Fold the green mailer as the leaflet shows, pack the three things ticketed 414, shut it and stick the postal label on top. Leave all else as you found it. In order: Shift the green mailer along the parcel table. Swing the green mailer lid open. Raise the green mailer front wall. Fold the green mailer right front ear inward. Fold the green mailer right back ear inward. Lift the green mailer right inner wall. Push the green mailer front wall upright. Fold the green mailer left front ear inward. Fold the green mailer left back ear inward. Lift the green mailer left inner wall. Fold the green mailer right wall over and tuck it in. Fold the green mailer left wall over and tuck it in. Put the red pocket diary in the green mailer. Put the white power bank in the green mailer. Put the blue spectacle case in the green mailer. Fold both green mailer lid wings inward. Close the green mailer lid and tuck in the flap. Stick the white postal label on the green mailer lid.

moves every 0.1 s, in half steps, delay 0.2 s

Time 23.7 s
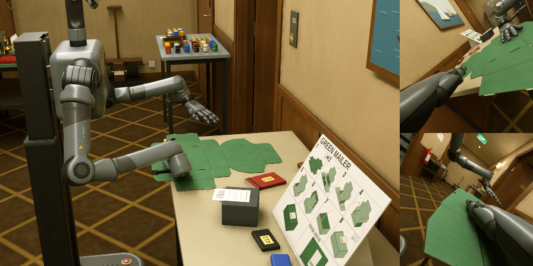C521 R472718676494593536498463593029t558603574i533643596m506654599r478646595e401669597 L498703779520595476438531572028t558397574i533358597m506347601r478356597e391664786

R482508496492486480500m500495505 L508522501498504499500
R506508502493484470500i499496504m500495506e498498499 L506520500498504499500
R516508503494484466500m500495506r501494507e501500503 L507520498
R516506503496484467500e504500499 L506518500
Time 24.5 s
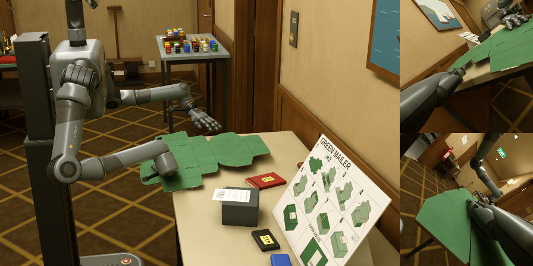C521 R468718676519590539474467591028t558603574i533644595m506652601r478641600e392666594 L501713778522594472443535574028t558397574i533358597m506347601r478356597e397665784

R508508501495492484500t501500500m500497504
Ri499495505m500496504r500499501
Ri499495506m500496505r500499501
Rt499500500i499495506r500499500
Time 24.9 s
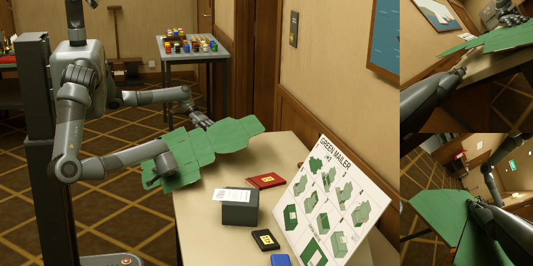C521 R471717677532585542460472587028t559603574i533643596m506652602r478642600e393666594 L502715778522593471444537574028t558397574i533358597m506347601r478356597e398665784

Rr500500499
Ri500497504m500497503
Ri500498503r500500501
Ri500498502r500500501
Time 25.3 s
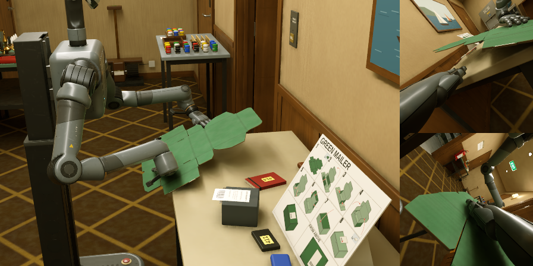C521 R471717677532585542460472587027t558603574i533641598m506652602r478643598e393666594 L502715778522593471444537574028t558397574i533358597m506347601r478356597e398665784

Ri499496504 L509502492
L530506462498502499500
Ri500498502 L550510433496504499500
Rm500497503 L558512423497504497500
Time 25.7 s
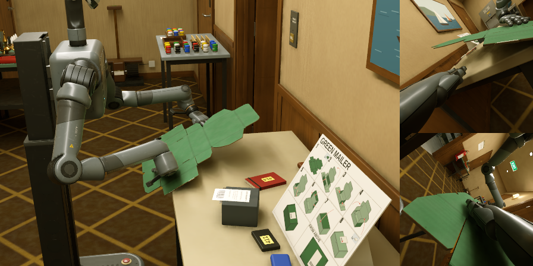C521 R471717677532585542460472587027t558603574i533641598m506653602r478644597e393666594 L502715778522593471444537574028t558397574i533358597m506347601r478356597e399665783

R503506497495502503500i500499501 L554510429499504497500
R497506497494506513500i500499500r500498502 L534506455498504499500
R491506497492512525500m500497504 L518502479
R487506496492514531500 L507502492
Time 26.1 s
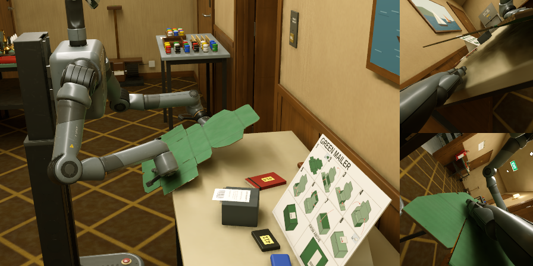C521 R471718677532585542460472587028t558603574i533642598m506653601r478645597e393666593 L513717762522592468447539575028t558397574i533358597m506347601r478356597e408666778

R487508496493516533500
R487510496492516535500i500499501
R487510496492516537500
R487512494490516537500e501506509 L502500501
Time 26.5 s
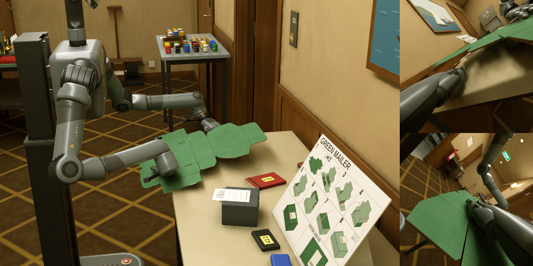C521 R467718676517591538473467590029t558603574i533642596m506654600r478645597e394666594 L515717759522592467447539575028t558397574i533358597m506347601r478356597e411666776

R487512494488516534500m500496505r501496505 L502496501501502498500
R489512494490514530500r501495506 L504490501500506494500
R494514494490512522500m500495506 L507482504498512489500
R500514494491508514500i500499502 L509468505497522484500
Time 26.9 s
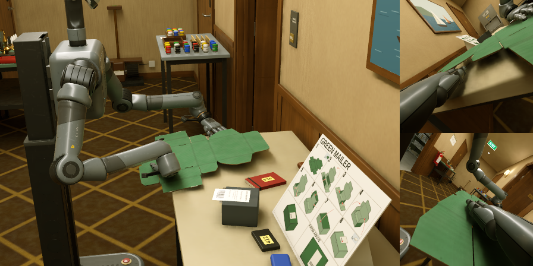C521 R463719676497593536489464593029t558603574i533642596m506656598r478648592e394667595 L515717759523592468448540576028t558397574i533358597m506347601r478356597e411666777

Ri500500501r501491511 L509456503496528482500
Ri500501499m500494507r501490513 L502450501491528489500
Rm500494507r501488514 L490444499488526498500
Rm500493507 L476438496486526510500
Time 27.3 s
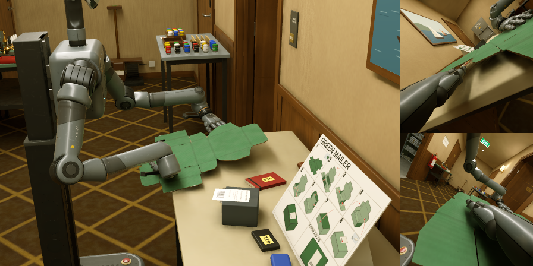C521 R461719676490593536494463593029t558603574i533641598m506656598r477650589e394667595 L517710760528588462464546581028t558397574i533358597m506347601r478356597e414664778

Rm500493507r501489514 L461434495485526518500
Rm500492507r502488515 L449436493490522524500i500499499
Rr502487516 L439442494495518526500
Rm500493507r502485518 L429448493497516527500
